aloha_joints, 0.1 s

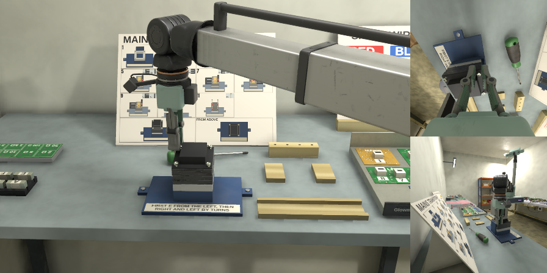R joints 42 92 198 198 0 -92 -33, 684 -574 104, 0 0 -100, -16 -99 0, 13. Torso joints 608. Base. Camera 566 285 505, 6 -91 -41, -100 -6 -2
[0.736, 1.610, 0.198, 0.198, 0.003, -1.610, -0.573, 0.13, 0.608, 0.000, 0.000, 0.000]

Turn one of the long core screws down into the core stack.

[0.738, 1.610, 0.199, 0.199, 0.003, -1.609, -0.410, 0.00, 0.608, 0.000, 0.000, 0.000]
